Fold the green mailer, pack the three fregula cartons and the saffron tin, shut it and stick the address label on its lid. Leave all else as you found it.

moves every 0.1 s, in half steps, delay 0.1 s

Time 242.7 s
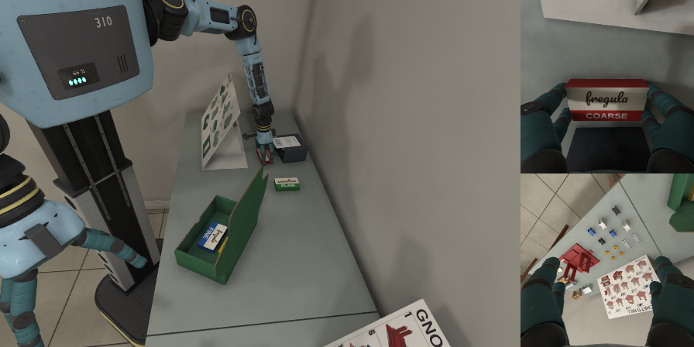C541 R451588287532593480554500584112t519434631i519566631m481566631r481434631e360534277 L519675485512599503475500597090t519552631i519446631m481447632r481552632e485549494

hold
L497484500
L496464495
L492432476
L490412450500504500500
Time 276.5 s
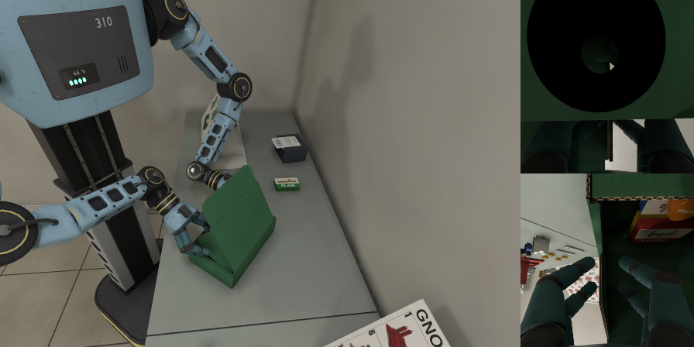C541 R476648348571560463549497587028t519478631i519522631m481522631r481478631e407586304 L509651390589509455545502589000t518509628i519496627m481495628r481509628e485589459

R458464511495490506500t500499500i500502500m500502500r500498500
R461466494488468521500
R464464479484450535500t500497500i500503500m500503500r500497500
R468462471481440542500
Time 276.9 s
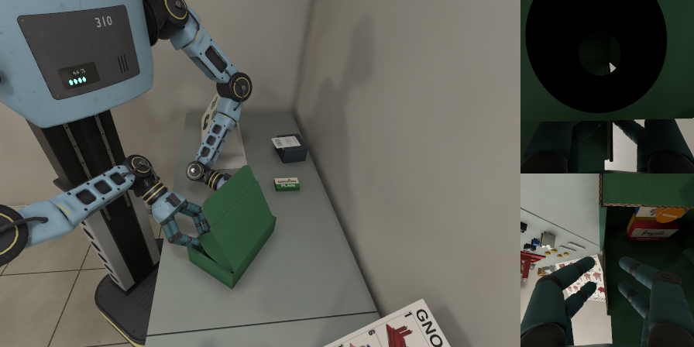C541 R469642350570564468539504592030t519477631i519523631m481523631r481477631e406581298 L509651390589509455545502589000t518509628i519496627m481495628r481509628e485589459

R473458470480438543500t500497500i500503500m500503500r500497500e496404428
R478456471478436544500
R484454472479436546500t500497500i500503500m500503500r500497500 L496500501
R490450473479436546500
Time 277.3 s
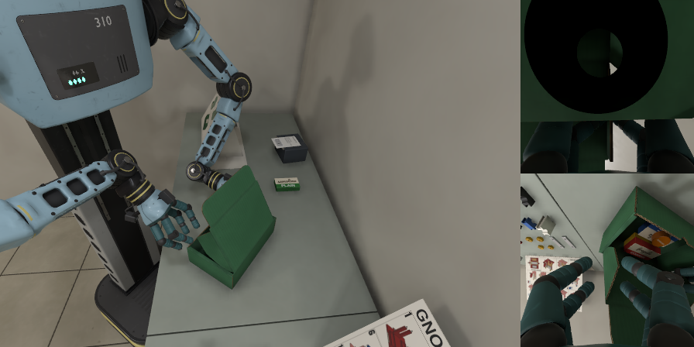C541 R464635345561578484499521598036t519474631i519526631m481526631r481474631e405564286 L509651390589509455545502589000t518509628i519496627m481495628r481509628e485588459

R495448474479436546500t500497500i500503500m500503500r500497500
R500446473482436546500
R512442473482436546500t500497500i500504500m500504500r500496500
R532432476481438544500i500503500m500503500
